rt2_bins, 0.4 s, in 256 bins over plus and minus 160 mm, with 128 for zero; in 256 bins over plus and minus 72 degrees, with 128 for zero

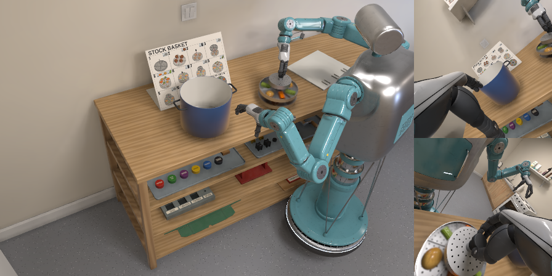R 466 31 1015, 0 0 -100, -54 84 0, 29, tips 15 25 124, 24 69 125, 6 69 125. L 293 520 1092, 34 -6 -94, -92 16 -34, 96, tips 15 12 123, 21 -106 124, 4 -106 125. Base. Camera -350 1477 2128, 47 -53 -70, -72 -69 3

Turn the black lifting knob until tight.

0 129 128 128 128 127 60 217 127 123 130 129 131 129 128 130 129 128 128 128 128 128 128 0 128 128 128 128 128 128 128 128 128 128 128 128
